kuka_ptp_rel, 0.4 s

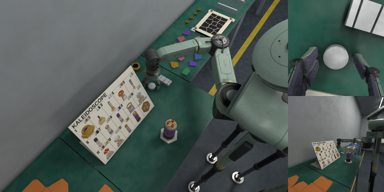R joints 61 94 -88 117 -85 90 -49, 662 -20 22, 0 0 -100, -97 -26 0, 67. Torso joints 617. Base. Camera 232 575 1088, 34 -40 -85, -80 -60 -3

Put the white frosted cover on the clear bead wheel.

PTP_REL {A1 -0.04, A2 0.01, A3 -0.02, A4 -0.07, A5 0.04, A6 0.03, A7 -0.04}
GRIP(41.0)
